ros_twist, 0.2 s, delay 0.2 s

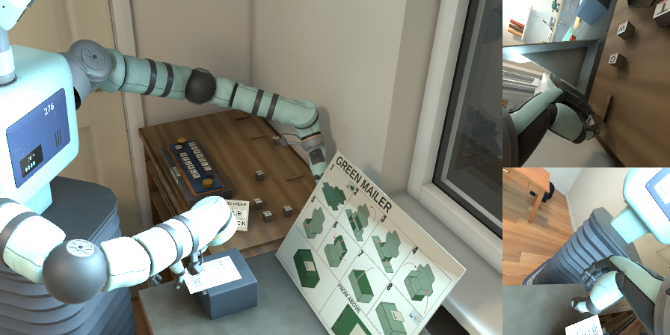R 361 -54 113, -3 -2 -100, -100 6 3, 30, tips 12 18 104, 21 61 106, 5 61 105. L 597 438 55, 31 13 -94, -38 93 0, 14, tips 13 -25 104, 20 -51 106, 6 -52 104. Base. Camera 769 -801 933, -24 80 -55, 96 29 0

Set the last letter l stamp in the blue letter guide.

right_twist: {linear: {x: 0.000, y: 0.000, z: 0.000}, angular: {x: 0.00, y: 0.00, z: 0.00}}
right_gripper: {position: 0.030}
right_thumb: {thumb_x: 0.000, thumb_y: 0.000, thumb_z: 0.000}
right_index: {index_x: 0.000, index_y: 0.000, index_z: 0.000}
right_middle: {middle_x: 0.000, middle_y: 0.000, middle_z: 0.000}
left_twist: {linear: {x: -0.212, y: 0.005, z: 0.002}, angular: {x: 0.00, y: -0.02, z: -1.49}}
left_gripper: {position: 0.000}
left_thumb: {thumb_x: 0.000, thumb_y: 0.000, thumb_z: 0.000}
left_index: {index_x: 0.000, index_y: 0.000, index_z: 0.000}
left_middle: {middle_x: 0.000, middle_y: 0.000, middle_z: 0.000}
cmd_vel: {linear: {x: 0.000, y: 0.000}, angular: {z: 0.00}}
